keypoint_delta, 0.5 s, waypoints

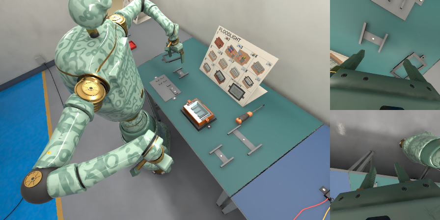R -131 665 204, 1 100 1, -81 0 58, 52. L -54 758 977, 1 100 -1, -69 1 72, 110. Base. Camera 855, -14 81 57, 98 18 0

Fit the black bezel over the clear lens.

R500500500500500500500500500 L469518633544499535454501469 B500500500
